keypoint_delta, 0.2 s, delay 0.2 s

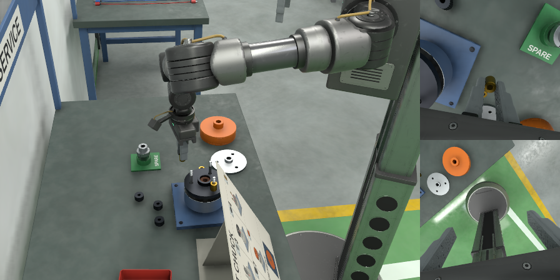R 235 547 1347, 0 100 0, 29 0 96, 110. L -50 865 1057, 1 100 0, -33 1 94, 17. Base. Camera 957, 2 61 79, 100 -3 0

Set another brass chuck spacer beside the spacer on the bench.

R500500500500501499500501499 L500566508501500485492501518 B500500500
